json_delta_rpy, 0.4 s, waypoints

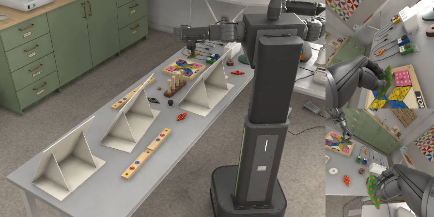R 492 -109 337, 0 0 -100, 91 42 0, 9, tips 13 27 105, 20 49 105, 6 48 105, -9 35 51, -18 34 46. L 619 317 122, -1 -1 -100, -99 11 1, 8, tips 13 -28 105, 21 -47 106, 5 -50 106, -9 -34 51, -18 -34 47. Base. Camera -1682 614 1249, 82 -3 -56, -4 -100 -1

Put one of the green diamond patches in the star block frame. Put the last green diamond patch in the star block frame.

{"right": {"position": {"x": 0.3, "y": -0.7, "z": -0.2}, "rotation": {"roll": 0.3, "pitch": 0.1, "yaw": 0.4}, "grip": 0.00, "thumb": {"thumb_x": -0.3, "thumb_y": 4.6, "thumb_z": -1.4}, "index": {"index_x": -0.3, "index_y": -1.6, "index_z": -0.4}, "middle": {"middle_x": -0.3, "middle_y": -2.2, "middle_z": -0.9}, "ring": {"ring_x": -0.1, "ring_y": 0.0, "ring_z": -0.1}, "little": {"little_x": -0.2, "little_y": -1.2, "little_z": 1.4}}, "left": {"position": {"x": 18.8, "y": 18.4, "z": -62.5}, "rotation": {"roll": 0.4, "pitch": -0.4, "yaw": 3.8}, "grip": 0.00, "thumb": {"thumb_x": 0.7, "thumb_y": -6.2, "thumb_z": -2.2}, "index": {"index_x": -1.2, "index_y": 3.0, "index_z": -1.6}, "middle": {"middle_x": -0.2, "middle_y": 3.7, "middle_z": -1.5}, "ring": {"ring_x": -0.1, "ring_y": 0.0, "ring_z": -0.4}, "little": {"little_x": 0.4, "little_y": -0.1, "little_z": 0.1}}}
